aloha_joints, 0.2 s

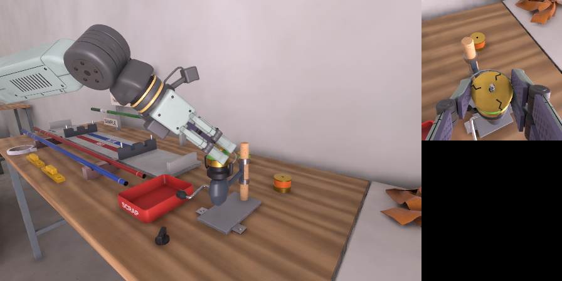R joints -59 93 77 135 115 64 -52, 710 -145 171, 64 -39 -67, -52 -85 0, 45. Torso joints 618. Camera 345 -373 309, 80 53 -28, 54 -84 -3
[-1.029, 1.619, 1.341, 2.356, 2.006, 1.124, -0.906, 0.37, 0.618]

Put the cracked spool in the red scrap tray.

[-1.028, 1.623, 1.335, 2.354, 1.998, 1.126, -0.904, 0.32, 0.619]
